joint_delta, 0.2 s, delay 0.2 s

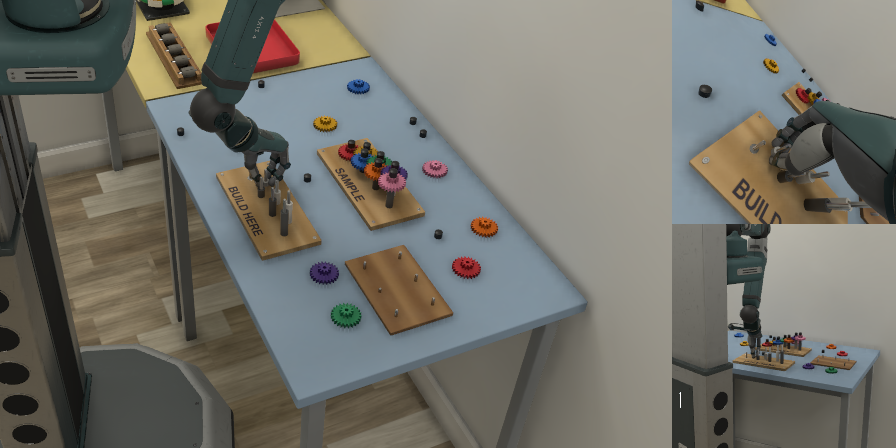R joints -27 86 118 -61 0, 359 168 27, 0 0 -100, 89 45 0, 7, tips 15 33 124, 24 56 125, 6 54 125. Torso joints 866. Base. Camera 280 -1133 1096, 12 73 -67, 99 -12 6

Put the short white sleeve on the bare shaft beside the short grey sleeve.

R500501500499500510t500494500i500506500m500506500 B500500500
